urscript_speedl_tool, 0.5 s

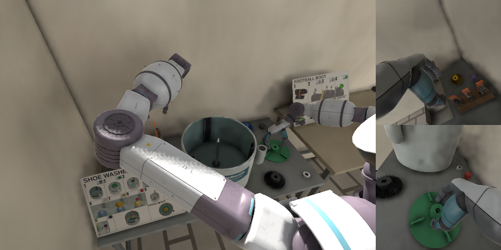R 511 976 874, 9 94 -32, -98 14 15, 58, tips 22 20 153, 33 98 154, 9 98 154. L -169 615 776, -1 100 -1, 97 1 25, 62, tips 22 -16 154, 34 -99 155, 9 -99 155. Base. Camera 1021, -2 67 74, 100 3 0

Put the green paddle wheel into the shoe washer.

speedl(in_tool([-0.004, 0.003, 0.015, 0.00, 0.00, 0.00]), a=5) # right
rq_move(133) # right
set_thumb([0.000, 0.002, 0.000]) # right
set_index([0.000, 0.000, 0.000]) # right
set_middle([0.000, 0.000, 0.000]) # right
speedl(in_tool([0.000, 0.000, 0.000, 0.00, 0.00, 0.00]), a=5) # left
rq_move(122) # left
set_thumb([0.000, 0.000, 0.000]) # left
set_index([0.000, 0.000, 0.000]) # left
set_middle([0.000, 0.000, 0.000]) # left
set_base([0.000, 0.000, 0.000])
